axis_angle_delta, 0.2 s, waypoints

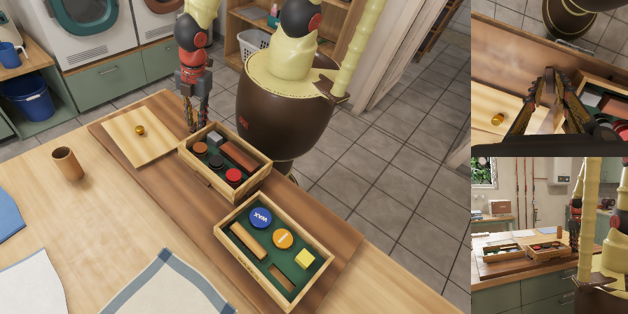R 425 44 938, 0 0 -100, -58 82 0, 26. Camera 693 616 1505, -40 -52 -76, -84 53 8

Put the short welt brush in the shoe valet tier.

position: 0.0 0.0 0.0; gripper: 0.9
